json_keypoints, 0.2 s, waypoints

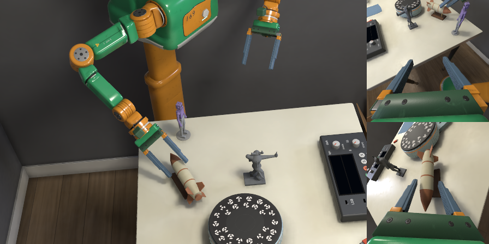R 377 -394 64, 79 6 -61, -33 -79 -51, 56. L 343 44 145, 27 -71 -65, -93 -36 0, 80. Camera 1197 -1054 1353, -52 45 -72, 73 68 -10
{"right": {"points": [282.1, -400.9, 136.7, 389.7, -363.6, 83.2, 364.6, -423.7, 44.4]}, "left": {"points": [310.4, 129.8, 222.3, 296.4, 26.3, 144.9, 389.8, 62.1, 144.9]}}

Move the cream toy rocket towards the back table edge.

{"right": {"points": [238.7, -406.0, 206.4, 349.0, -361.7, 157.6, 318.9, -434.3, 110.1]}, "left": {"points": [309.0, 130.4, 222.4, 295.8, 27.0, 144.7, 389.2, 62.8, 145.7]}}
